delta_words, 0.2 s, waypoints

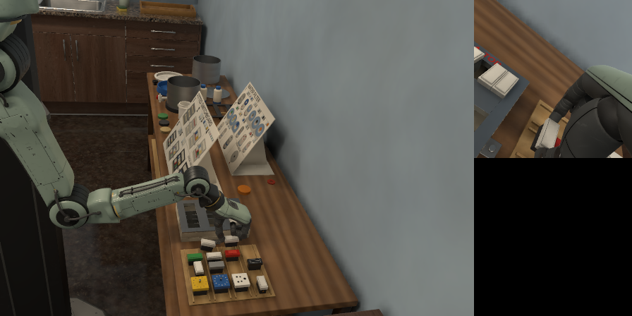R 85 860 1015, 3 100 1, 97 -3 24, 23, tips 19 26 149, 20 84 150, 8 53 83, -13 48 73. Base. Camera 927, 6 49 87, 99 -12 0

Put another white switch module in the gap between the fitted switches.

R right 1 up 30 away 9 tipaway 0 close 15t502521495i502482495m500500496r500501497
